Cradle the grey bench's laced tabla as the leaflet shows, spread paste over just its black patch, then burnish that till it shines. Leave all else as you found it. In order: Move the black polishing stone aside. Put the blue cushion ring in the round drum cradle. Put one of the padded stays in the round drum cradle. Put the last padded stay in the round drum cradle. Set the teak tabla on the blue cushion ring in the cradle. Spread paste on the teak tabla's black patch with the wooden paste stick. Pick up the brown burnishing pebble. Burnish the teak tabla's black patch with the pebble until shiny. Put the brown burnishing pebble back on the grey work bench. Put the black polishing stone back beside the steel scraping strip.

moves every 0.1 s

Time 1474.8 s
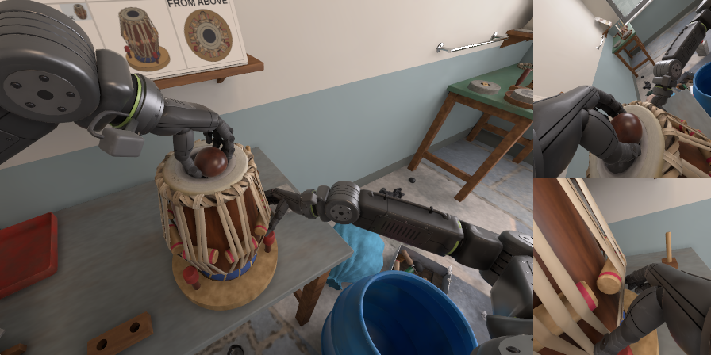C542 R494609336424557469462499592081t513489603i518589604m503590605r490590602l476588585e603586293 L477553319510599510430514430042t513488604i518434605m504432605r489438602l477438592e393546276 E486543

L485503483
L494503492
L508503507t501468491r500503500
L520503519
hold
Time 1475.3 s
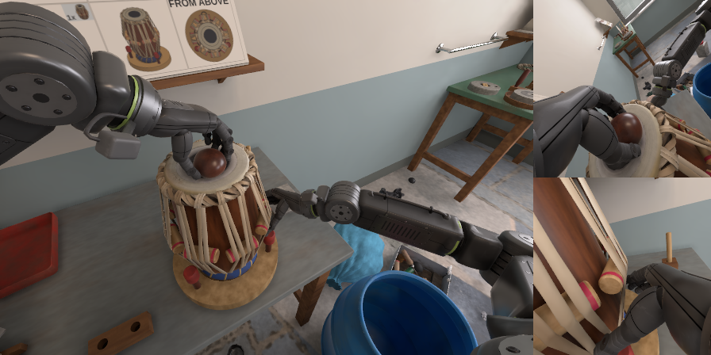C542 R494609336424557469462499593081t513489603i518590604m503590605r490590602l476588585e603586293 L479553320510599510430514430042t513488604i518434605m504432605r489438602l477438592e393547277 E486543

L501503500
L486503485
L479503478r501504499
L487503486
L503503502
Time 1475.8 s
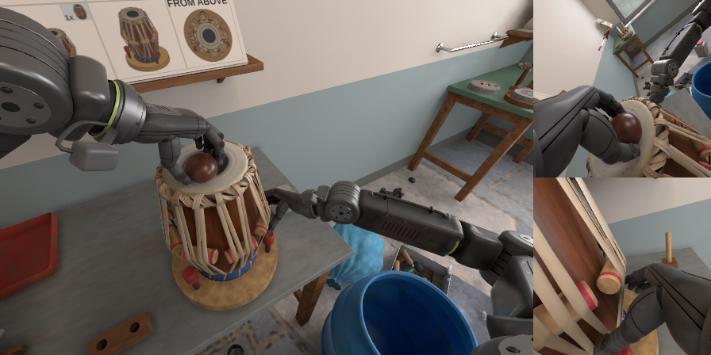C542 R494609336424557469462499592081t513489603i518589604m503590605r490590602l476588585e603586293 L475553316511599511430515430042t512488604i518434605m504432605r489438602l477438592e390548273 E486543

L514503514
L516503515
L506503505
L491503489
L484503484
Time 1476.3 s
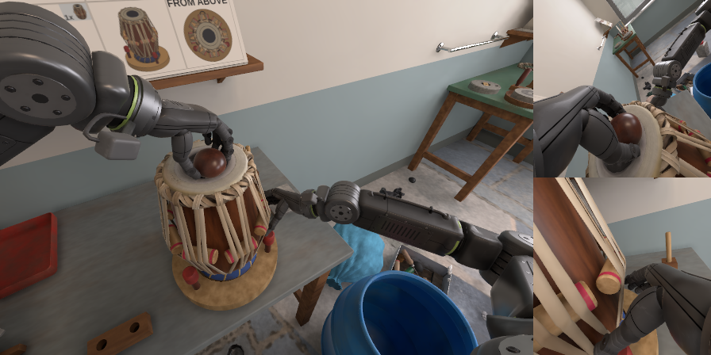C542 R494609336424557469462499592081t513489603i518589604m503590605r490590602l476588585e603586292 L478553318510599510430514430042t512488604i518434605m504432605r489438602l477438592e393547276 E486543

L488503488
L500503500
L514503513
L516503515
L507503506
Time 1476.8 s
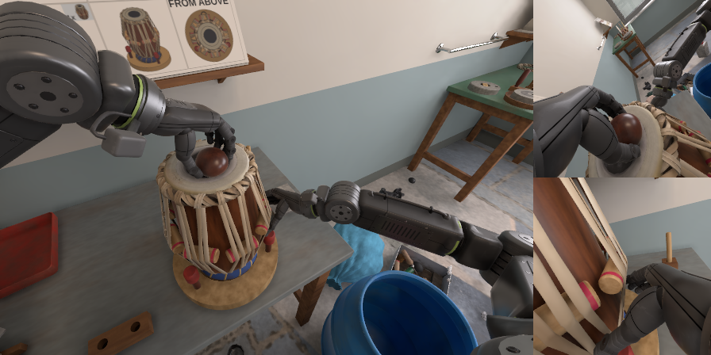C542 R494609336424557469462499592081t513489603i518590604m503590605r490590602l476588585e603586293 L479553320510599510430514430042t512489604i518435605m504432605r489438602l477438592e394548277 E486543

L492503491
L479503479t503466490
hold
L498503497
L513503512
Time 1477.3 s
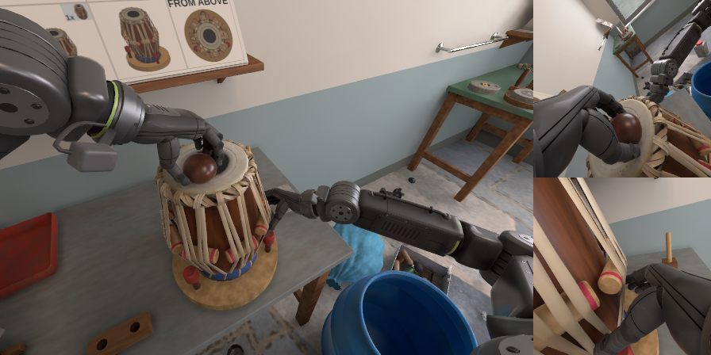C542 R494609336424557469462499592081t513489603i518590604m503590605r490590602l476588585e603586293 L475553316511599510430515430042t512488604i518434605m504432605r489438602l477438592e391548274 E486543

L521503520
L513503512
L496503495
L485503484500500500500
L484503483
